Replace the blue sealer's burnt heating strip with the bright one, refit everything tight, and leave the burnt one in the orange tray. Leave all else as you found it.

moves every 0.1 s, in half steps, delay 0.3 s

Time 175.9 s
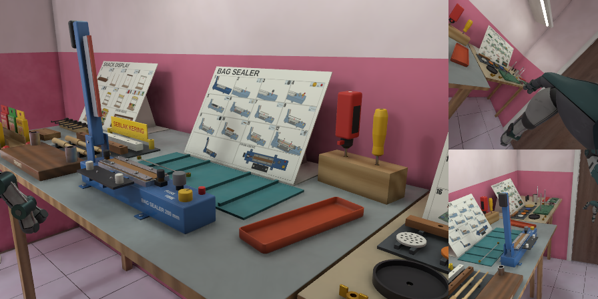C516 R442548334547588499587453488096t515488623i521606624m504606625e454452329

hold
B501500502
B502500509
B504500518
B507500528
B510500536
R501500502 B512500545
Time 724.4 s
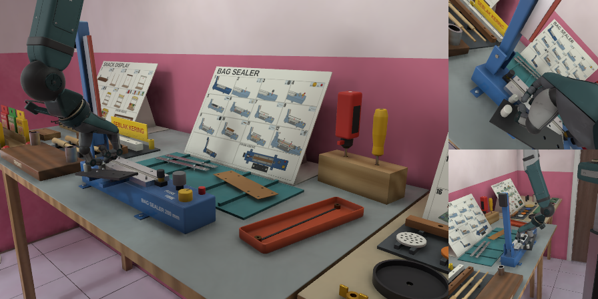C516 R430570458501600505563495578000t517537606i518558608m506544574e428433449

R500502500
R500504500
R500504500
R500504500
R500504500
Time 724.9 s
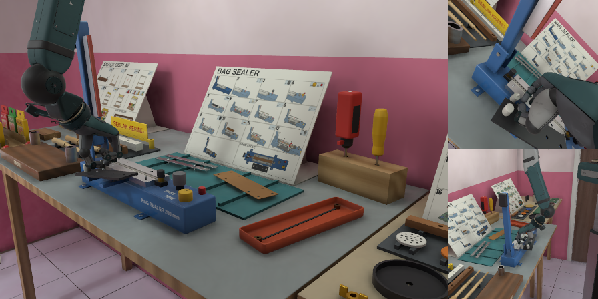C516 R430571458501600505563495578000t517537606i518558608m506544574e428434449

hold
hold
hold
hold
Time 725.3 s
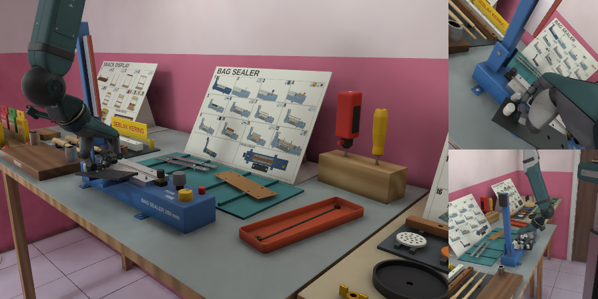C516 R430572458501600505563495578000t517537606i518558608m506544574e428435449

R499502498
hold
R499504498
hold
hold
Rt500499501
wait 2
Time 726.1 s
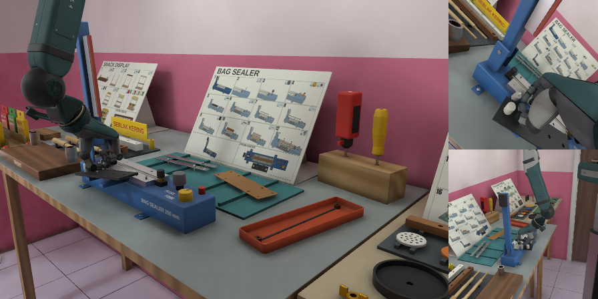C516 R430572458501600505563495578000t517537606i518558608m506544574e428436449

hold
R499502503t500498501
Rt500498502
hold
Ri499500500
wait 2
Rt501503500i500495500
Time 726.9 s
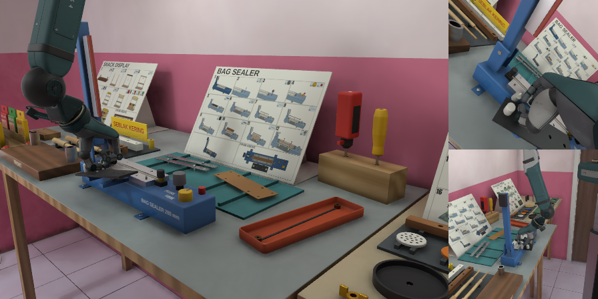C516 R430572458501600505563495578000t517536606i518558608m506544574e428436449

Rt500503500
Rt500504500i500495500
R501502502i500496500
Rt500498500i499499499
Rt500500499i500497498m500500498
Rm500500497
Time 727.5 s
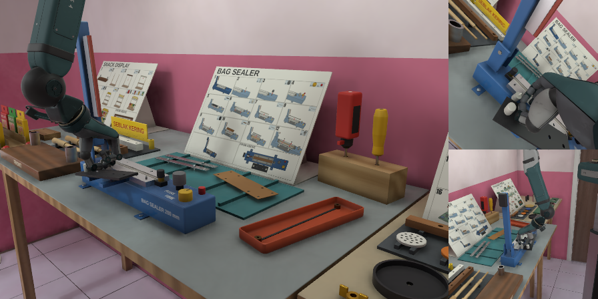C516 R430572458501600505563495578000t518539606i519554609m506543574e428436449

Rt500502500m500500497
Ri500498499m500500497
Rm500500497
hold
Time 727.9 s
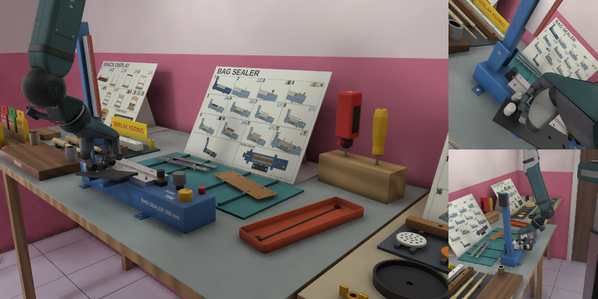C516 R430572459501600505563495578000t518538606i519553608m506544572e428436449

R501500502
R501498502
R501496502
R501496502
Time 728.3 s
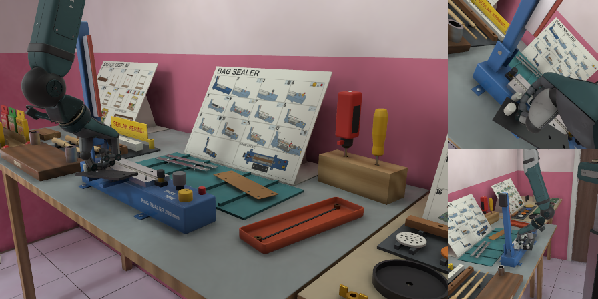C516 R430572459501600505563495578000t518539606i519553608m507544569e428436449

R501494502
R503494501
R503496501
hold
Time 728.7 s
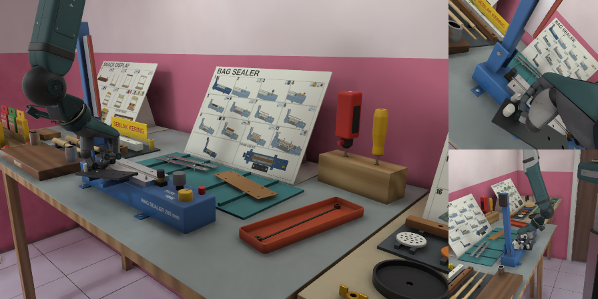C516 R431572459501600505563495578000t518539606i519553608m507544569e428435449

hold
hold
R500492500
R503484501
R510480502499500498500
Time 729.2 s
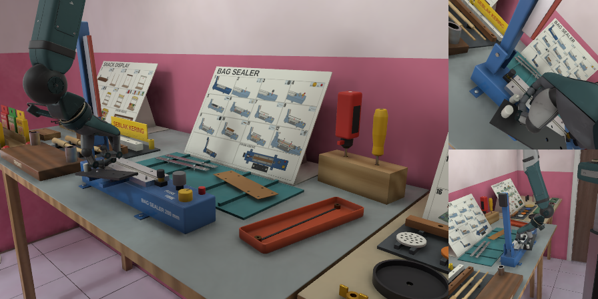C516 R431571459501600505563495578000t518539606i519553608m507544569e428434449

R515482504
R520488504496500500500
R524494504493500499500
R529496504493498499500
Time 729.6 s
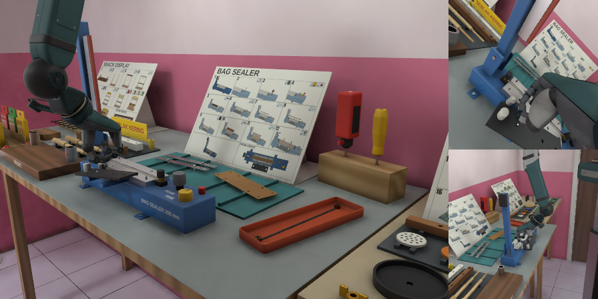C516 R432568459501600505563495578000t518539606i519553608m507544569e429432449

R529496504495498498500t501502498
R526496503495500498500
R521496503496500500500
R513498500
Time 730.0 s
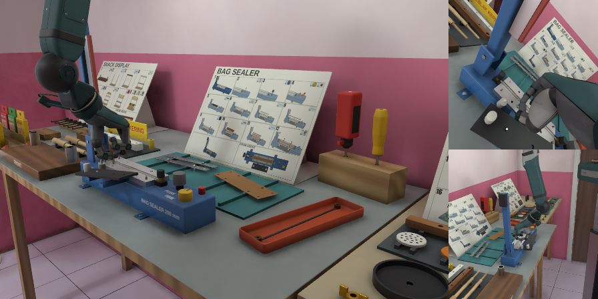C516 R438567460502600501562498578000t518539606i519553608m507544569e431427446

hold
hold
R500500500
R503500501497498499500
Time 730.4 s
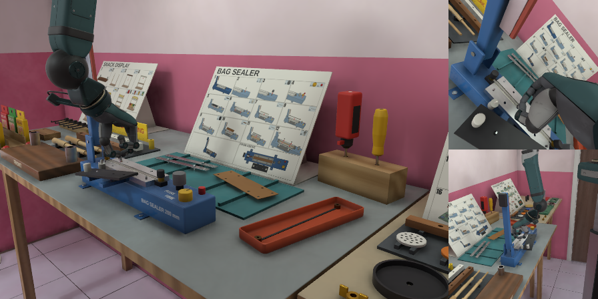C516 R441566460502600499562500578000t518539606i519553608m507544569e432426445

R519500509493496499500
R541500516488494499500
R559502523485492501500
R572502526480488500500
R578502530478486501500
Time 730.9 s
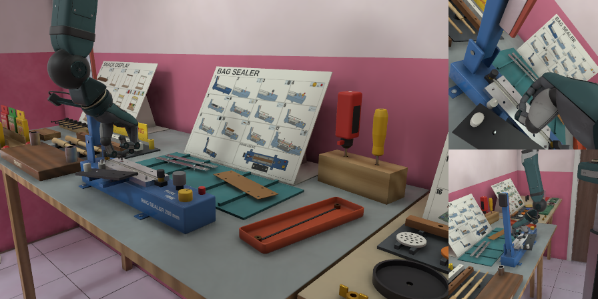C516 R442566461503600497561501579000t518539606i519553608m507544569e433425445

R581502531477484502500
R579510531475480503500
R575516533475476503500
R567522535478472504500
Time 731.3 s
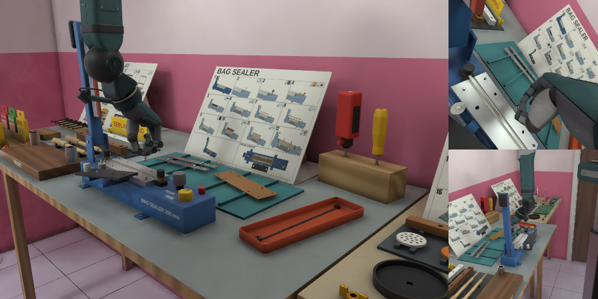C516 R458567466503598482554514583000t518539605i519553608m507544569e436424441

R560526534478470504500
R554530530478470506500
R549534530480470505500
R542538529483472506500t499501500i500498499
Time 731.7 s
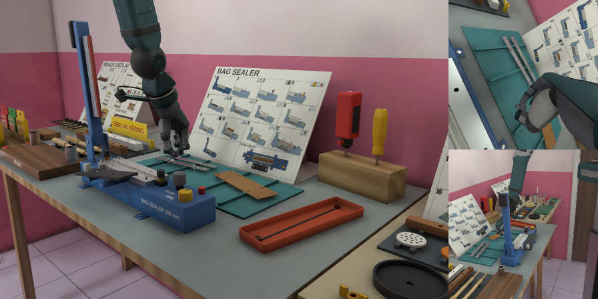C516 R471570472504595468540528587000t518539605i519553608m507544569e438429440

R535540528486476504500
R523536520492484502500t500501500
R510532513
R503518505
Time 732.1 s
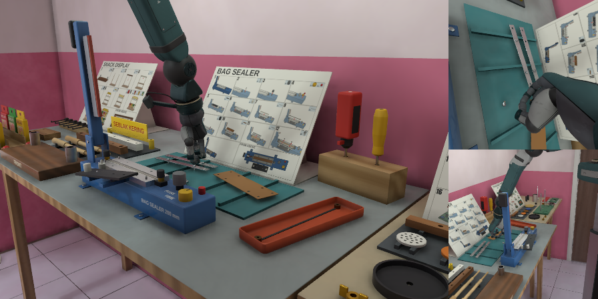C516 R482577477508589455520542588000t518540605i519552608m507544568e438445439

hold
hold
hold
R498492501
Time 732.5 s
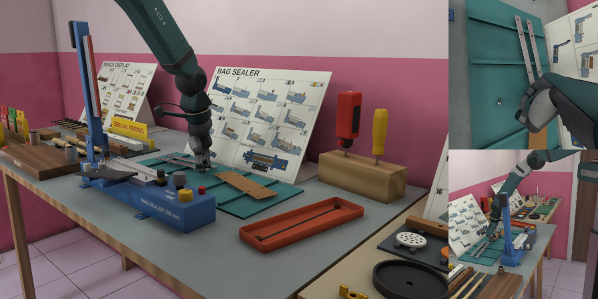C516 R484583480510588453513546588000t518540605i519552608m507544568e436458437

R498486501502502499500
R494480496505510497500
R488480493511520495500
R482476491517528494500
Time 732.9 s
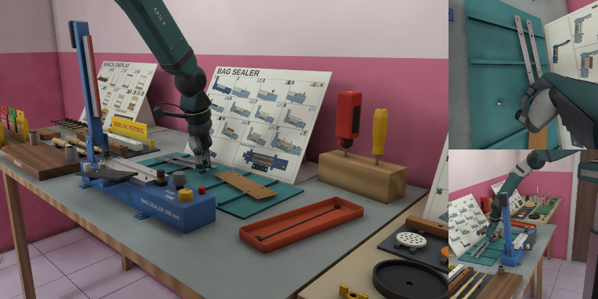C516 R484582480511588453513545588000t518540605i519552608m507544568e436457438

R480474490519530493500
R479474488522532494500
R479474488522532494500
R479474488522530496500
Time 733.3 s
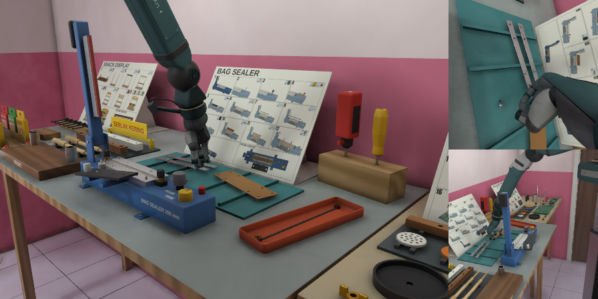C516 R482578479508591459525538589000t518540605i519552608m507544568e438447439

R479474488522530496500
R479476488523528498500
R481480489521524497500
R489488492513514499500
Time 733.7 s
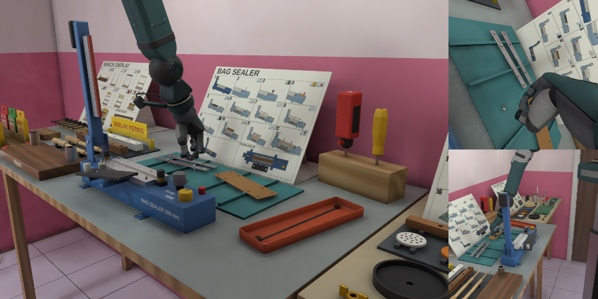C516 R478573478504596472546523586000t518540605i519552608m507544568e439436440

R496496495504506500500
hold
hold
hold
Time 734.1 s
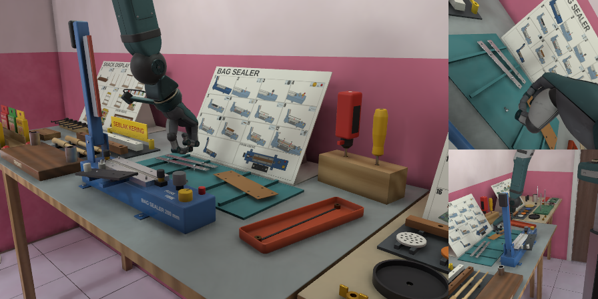C516 R474569476502599485560510580000t518540605i519552608m507544568e439430439

Rt500497504i499503505
Rt499485514i496520516m500500502
Rt498465519i494541517
Rt497458514i496545510m500501504
Rt499466506i500531502m500500505
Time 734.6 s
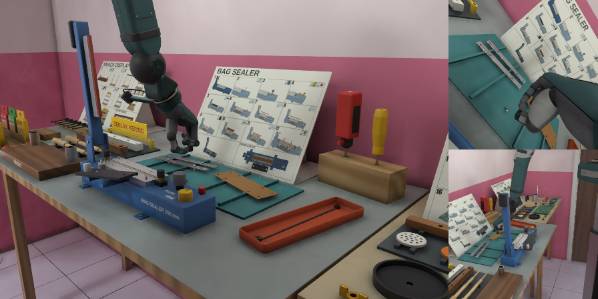C516 R474569476502599486560510579000t518538607i519553611m507544568e439430439

Rt500481500m500500504
Rt500491498i502507498
Rt500495499
Rt499496499
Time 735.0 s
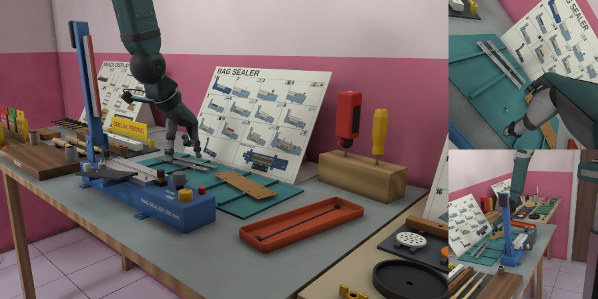C516 R474569476502599485560510579062t516495625i514601625m507544573e439430439

R496498497503502501500t500510501i500492501
R484492490507510501500t500516501i500489500
R472486482511516504500t500512501
R464482479513520505500t500507499
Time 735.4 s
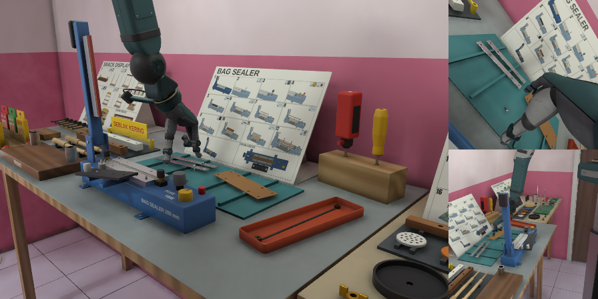C516 R474569476502599486560510579067t515489623i516600626m506544574e439430439

R461482478516520506500t499504498i499493499
R461482478518520505500t499509499i499488500
R463482478516520506500t500511500i500487500
R463482478516520506500t500512500i500488500
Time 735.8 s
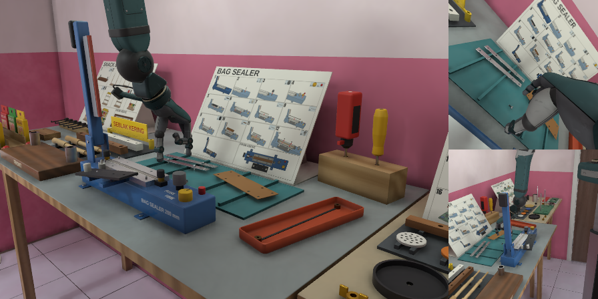C516 R468566473498600494569506572049t516503625i516590625m506544575e438426439

R461484478516520506500t500511500i500488500
R459486479519520507500t500509500i500488500
R460486481519520507500t500509500i500488500
R460488481519518507500t500509500i500494500
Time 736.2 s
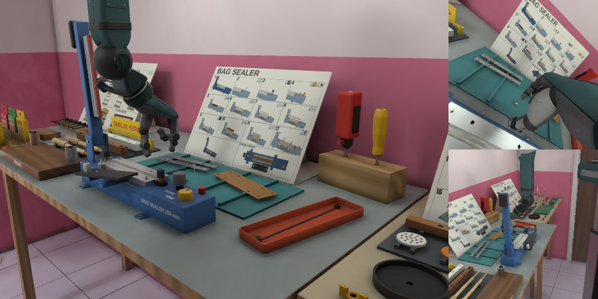C516 R459562468495600508579500561027t515517624i515573625m507544574e437422440

R459490484519518507500t500510500i500495500
R460492486519518509500t500501499i500497499
R461494487519518509500t501508498i502487497m500500498
R461496487519516509500t500504500i500499500m499500500
